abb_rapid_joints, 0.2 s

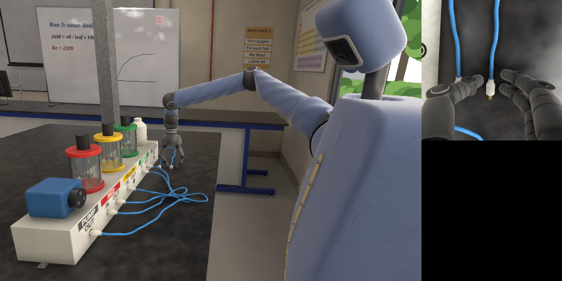R joints 117 49 -133 84 -70 19 -85, 832 -538 922, 0 -1 -100, -89 -46 0, 30, tips 0 -27 177, 15 26 178, -15 26 178. Torso joints 649. Base. Camera 193 603 1446, 32 -90 -28, -94 -35 4
MoveAbsJ [117.0,49.3,-133.1,84.2,-69.8,18.5,-85.3], vmax, fine, tool0;
g_MoveTo 30.4;
Set_thumb [0.0,-27.1,176.5];
Set_index [15.2,25.7,178.2];
Set_middle [-15.2,25.9,178.0];
Set_torso [649.2];
Set_base [0.0,0.0,0.0];

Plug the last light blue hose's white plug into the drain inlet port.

MoveAbsJ [116.7,49.3,-133.1,84.1,-69.6,18.5,-85.3], vmax, fine, tool0;
Set_thumb [0.0,-27.9,176.7];
Set_index [15.2,25.4,178.1];
Set_middle [-15.2,25.8,178.1];
Set_base [-0.1,0.0,0.0];
